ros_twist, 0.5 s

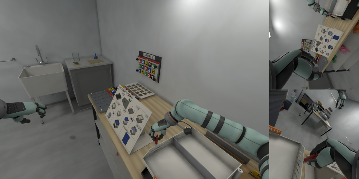R 404 -320 214, 2 1 -100, 44 90 2, 9, tips 10 27 105, 17 49 105, 3 47 106. L 550 130 397, 55 5 -84, -27 95 -12, 28, tips 12 -19 105, 18 -60 106, 3 -60 105. Base. Head -26 26. Camera 91 -42 697, 79 -39 -47, -44 -90 1

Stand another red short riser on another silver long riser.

right_twist: {linear: {x: -0.001, y: 0.000, z: 0.016}, angular: {x: 0.00, y: 0.00, z: 0.00}}
right_gripper: {position: 0.029}
right_thumb: {thumb_x: 0.003, thumb_y: -0.021, thumb_z: -0.002}
right_index: {index_x: 0.000, index_y: 0.023, index_z: 0.000}
right_middle: {middle_x: 0.000, middle_y: 0.027, middle_z: -0.002}
left_twist: {linear: {x: 0.000, y: 0.000, z: 0.000}, angular: {x: 0.00, y: 0.00, z: 0.00}}
left_gripper: {position: 0.028}
left_thumb: {thumb_x: 0.000, thumb_y: 0.000, thumb_z: 0.000}
left_index: {index_x: 0.000, index_y: 0.000, index_z: 0.000}
left_middle: {middle_x: 0.000, middle_y: 0.000, middle_z: 0.000}
cmd_vel: {linear: {x: 0.000, y: 0.000}, angular: {z: 0.000}}
head: {pan: 0.00, tilt: 0.00}
